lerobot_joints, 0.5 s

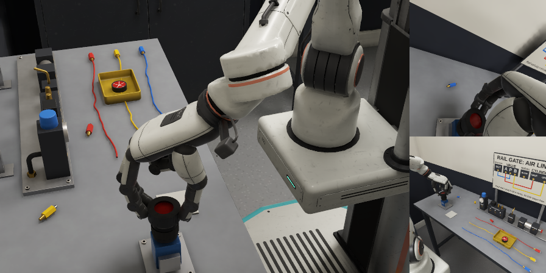R joints -47 9 102 -62 79 73, 521 312 127, 1 2 -100, 85 -53 0, 45, tips 22 34 176, 34 101 178, 9 100 177, -14 61 79, -31 60 72. Torso joints 361. Camera 677 1017 786, -25 -77 -59, -95 30 0
{"j1.pos": -47.1, "j2.pos": 8.8, "j3.pos": 101.6, "j4.pos": -61.9, "j5.pos": 78.7, "j6.pos": 72.7, "grip.pos": 33, "thumb_x.pos": 22.0, "thumb_y.pos": 33.7, "thumb_z.pos": 176.4, "index_x.pos": 34.1, "index_y.pos": 100.6, "index_z.pos": 177.7, "middle_x.pos": 8.9, "middle_y.pos": 100.2, "middle_z.pos": 177.4, "ring_x.pos": -14.0, "ring_y.pos": 61.2, "ring_z.pos": 79.4, "little_x.pos": -31.1, "little_y.pos": 59.7, "little_z.pos": 72.0, "t1.pos": 361.2}

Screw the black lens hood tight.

{"j1.pos": -45.8, "j2.pos": 28.7, "j3.pos": 73.9, "j4.pos": -72.7, "j5.pos": 127.1, "j6.pos": 86.5, "grip.pos": 22, "thumb_x.pos": 24.1, "thumb_y.pos": 56.9, "thumb_z.pos": 170.3, "index_x.pos": 32.2, "index_y.pos": 88.7, "index_z.pos": 174.6, "middle_x.pos": 8.9, "middle_y.pos": 90.2, "middle_z.pos": 174.4, "ring_x.pos": -14.2, "ring_y.pos": 61.6, "ring_z.pos": 79.2, "little_x.pos": -30.5, "little_y.pos": 59.7, "little_z.pos": 71.9, "t1.pos": 361.4}
